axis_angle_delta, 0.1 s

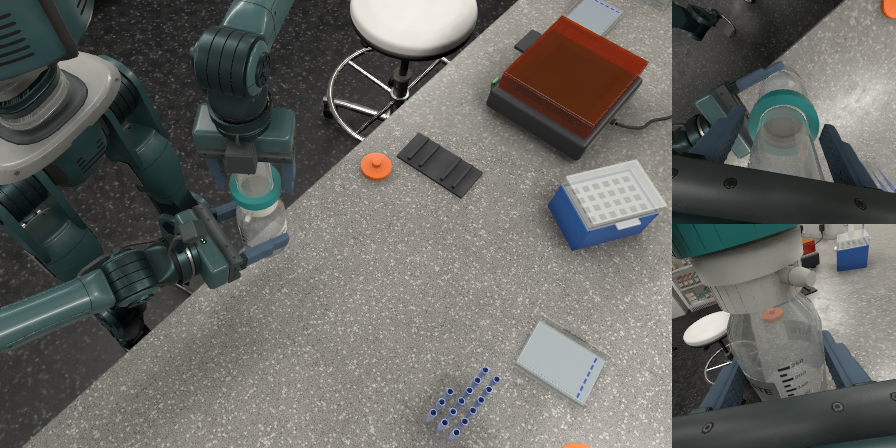R 448 0 997, 40 88 -24, 91 -42 -1, 68. L 446 -7 1112, 1 0 -100, 90 44 1, 78. Base. Camera 746 -326 1743, -24 44 -87, 86 51 2

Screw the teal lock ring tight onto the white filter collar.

right position: 0.0 0.0 0.1; rotation: -0.63 -0.78 -0.04 0.1; gripper: 5.9
left position: 0.0 0.0 0.2; rotation: 0.00 0.00 1.00 2.0
